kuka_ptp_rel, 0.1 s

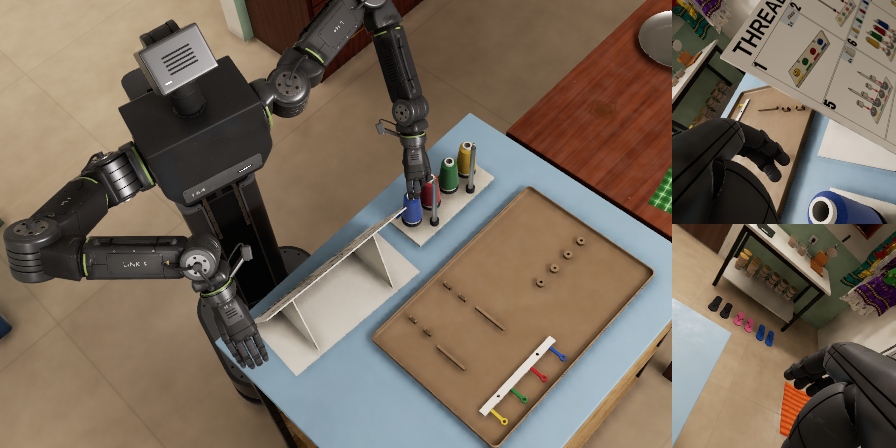R joints 130 37 -115 109 85 -67 72, 534 -118 470, 0 0 -100, 100 0 0, 81, tips 13 -10 103, 18 89 104, 3 90 105, -11 90 102, -24 88 86. L joints 65 121 -112 127 109 -14 -49, 239 420 184, 1 0 -100, -90 44 -1, 56, tips 12 -3 104, 19 -76 106, 5 -67 104, -8 -33 56, -18 -33 50. Torso joints 816. Base. Camera 1179 -143 1763, -51 18 -84, 49 86 -11

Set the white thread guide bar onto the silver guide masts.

L: GRIP(58.7)
L: SET_thumb({thumb_x 0.0, thumb_y 2.5, thumb_z -0.9})
L: SET_index({index_x -1.9, index_y -1.6, index_z -0.9})
L: SET_middle({middle_x 0.8, middle_y 5.8, middle_z -11.8})
